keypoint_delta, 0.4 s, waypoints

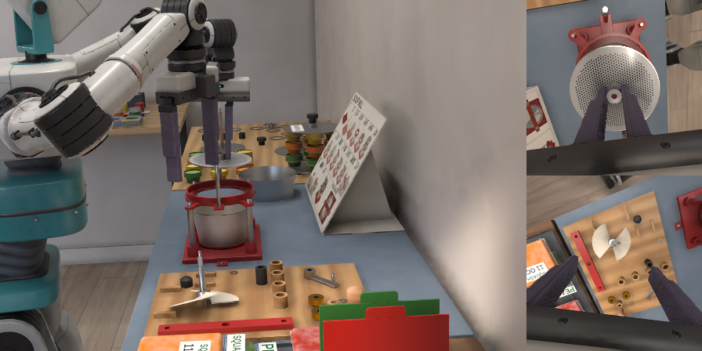R -134 303 1228, 0 100 0, 45 0 89, 110. L -110 360 1565, -5 100 0, -100 -5 -3, 21. Base. Camera 571, -1 26 97, 100 4 0

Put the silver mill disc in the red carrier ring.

R500500500 L496548489522500499480498498 B500500500
